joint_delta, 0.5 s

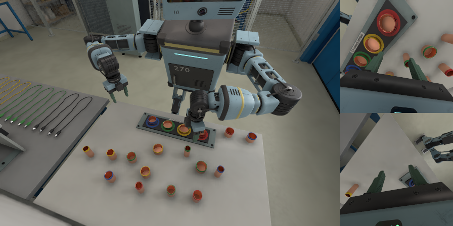R joints 103 75 -76 130 93 -96 -6, 366 -332 148, -1 0 -100, -87 49 1, 65. L joints 112 30 -91 106 89 -88 16, 457 97 116, 0 -1 -100, 87 49 -1, 69. Torso joints 446. Base. Camera 876 118 727, -63 -20 -75, -30 95 0

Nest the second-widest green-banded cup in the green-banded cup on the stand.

R502500502501502498500500 L475521484314481535294500 T499 B500500500
